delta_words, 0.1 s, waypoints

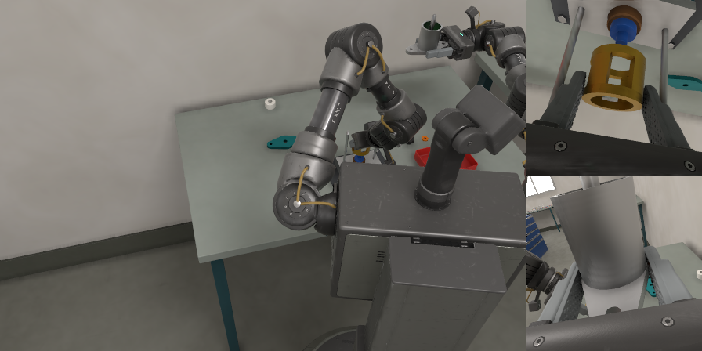R 439 816 1214, -97 0 -23, -23 0 97, 58. L 264 1039 1059, -15 77 62, -97 0 -23, 56. Base. Camera 1172, -3 74 67, 100 4 0

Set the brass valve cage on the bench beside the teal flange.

R up 2 near 2 tipright 1 close 9 L left 7 up 96 away 2 ccw 1 close 9 B500500500
